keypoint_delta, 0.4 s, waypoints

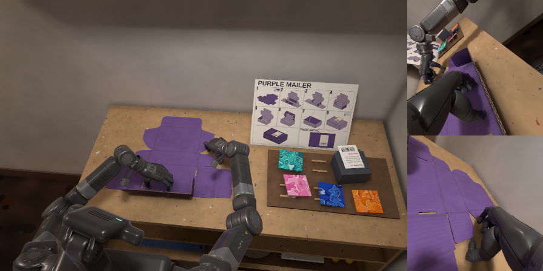R -18 1239 888, -12 98 15, -62 -19 76, 28, tips 16 17 107, 16 77 107, 6 43 75, -10 40 66, -21 39 60. L -247 1224 728, 0 100 0, -100 0 9, 62, tips 15 -9 125, 21 -88 125, 3 -85 125, -13 -86 121, -27 -88 109. Base. Camera 1241, -4 77 63, 100 5 0

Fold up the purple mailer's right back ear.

R491502502503502496498500503t500500500i500499500m500500500r500501499l500500498 L499513499510497497481501499t500496500i500505500m501501501r500500500l499500500 B500500500
